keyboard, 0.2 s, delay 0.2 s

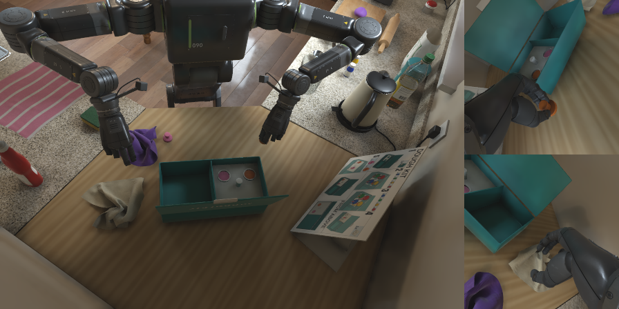R -216 805 484, 0 100 0, 39 0 -92, 40, tips 15 20 124, 24 74 125, 6 75 125, -10 40 66, -21 39 60. L 229 873 622, 0 100 0, 46 0 89, 8, tips 15 -31 125, 24 -57 126, 6 -53 125, -10 -42 58, -22 -41 53. Base. Camera 988, 10 85 52, 99 -12 0

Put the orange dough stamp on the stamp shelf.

L> a12 r5 s31 q3 x8
